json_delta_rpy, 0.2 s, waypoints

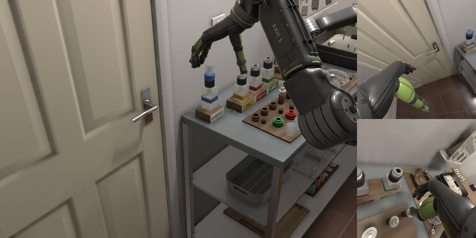R 464 -390 139, 0 -1 -100, 48 -88 1, 26, tips 15 27 124, 24 68 125, 6 69 125, -10 40 66, -21 39 59. L 462 337 443, 0 0 -100, -100 0 0, 96, tips 15 12 123, 21 -106 124, 4 -106 125, -13 -107 122, -28 -104 102. Base. Camera 104 1101 831, 45 -71 -54, -85 -52 -4

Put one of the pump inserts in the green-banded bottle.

{"right": {"position": {"x": -23.8, "y": -0.3, "z": -13.0}, "rotation": {"roll": 0.5, "pitch": 0.6, "yaw": 0.0}, "grip": 0.30, "thumb": {"thumb_x": 0.1, "thumb_y": -1.7, "thumb_z": 0.4}, "index": {"index_x": 0.0, "index_y": 0.7, "index_z": 0.2}, "middle": {"middle_x": -0.1, "middle_y": 0.0, "middle_z": 0.2}, "ring": {"ring_x": 0.0, "ring_y": 0.1, "ring_z": 0.3}, "little": {"little_x": 0.3, "little_y": 0.1, "little_z": 0.5}}, "left": {"position": {"x": -0.2, "y": 0.3, "z": 0.0}}, "base": {"forward": -0.2, "left": -0.1, "turn_left": 0.0}}
